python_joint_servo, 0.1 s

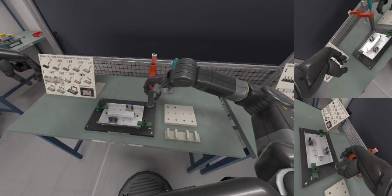R joints 71 47 -64 124 58 -73 43, 433 -92 237, 8 8 -99, 85 52 10, 34, tips 15 22 124, 24 71 125, 6 71 125, -10 40 66, -22 39 60. L joints 70 64 -31 97 90 -94 -6, 452 358 371, 0 0 -100, -82 57 0, 12, tips 15 -33 125, 24 -60 126, 6 -61 125, -10 -40 66, -22 -39 60. Torso joints 374. Base. Head -9 47. Camera 71 -11 616, 67 -11 -73, -15 -99 0
right.servo_j([1.240, 0.815, -1.124, 2.172, 1.007, -1.280, 0.750])
right.gripper.move(0.034)
right.move_thumb(0.015, 0.022, 0.124)
right.move_index(0.024, 0.071, 0.125)
right.move_middle(0.006, 0.071, 0.125)
right.move_ring(-0.010, 0.040, 0.066)
right.move_little(-0.022, 0.039, 0.060)
left.servo_j([1.222, 1.120, -0.542, 1.698, 1.568, -1.646, -0.113])
left.gripper.move(0.012)
left.move_thumb(0.015, -0.033, 0.125)
left.move_index(0.024, -0.060, 0.126)
left.move_middle(0.006, -0.061, 0.125)
left.move_ring(-0.010, -0.040, 0.066)
left.move_little(-0.022, -0.039, 0.060)
torso.move(0.374)
base.move(0.000, 0.000, 0.000)
head.move(-0.155, 0.819)

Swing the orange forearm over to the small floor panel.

right.servo_j([1.266, 0.841, -1.083, 2.107, 0.967, -1.290, 0.790])
right.gripper.move(0.028)
right.move_thumb(0.015, 0.025, 0.124)
right.move_index(0.024, 0.067, 0.125)
right.move_middle(0.006, 0.067, 0.125)
right.move_ring(-0.010, 0.040, 0.065)
right.move_little(-0.021, 0.040, 0.060)
left.move_little(-0.021, -0.039, 0.059)
